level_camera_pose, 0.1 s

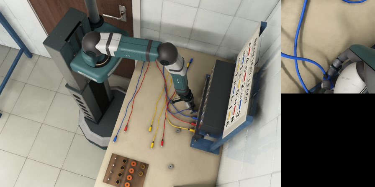R 314 1565 517, 37 63 -68, 25 64 73, 3, tips 17 34 106, 19 58 108, 6 45 62. Base. Camera 2420, 0 93 38, 100 1 0
R579891379537563432525564573003t500500500i500500500m500500500 B500500500

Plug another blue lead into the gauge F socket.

R580891379538562431527564572000t500506497i501492495
